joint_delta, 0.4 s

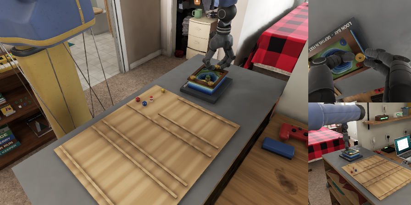R joints 87 -3 -101 62 -79 2 111, 850 194 938, 1 0 -100, 71 70 1, 24, tips 0 -24 159, 15 23 160, -15 22 160. Torso joints 808. Camera 953 -728 1438, -35 69 -63, 91 42 -4

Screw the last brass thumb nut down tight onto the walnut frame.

R544491419515557576060501t500499500i500500500m500500500 T496
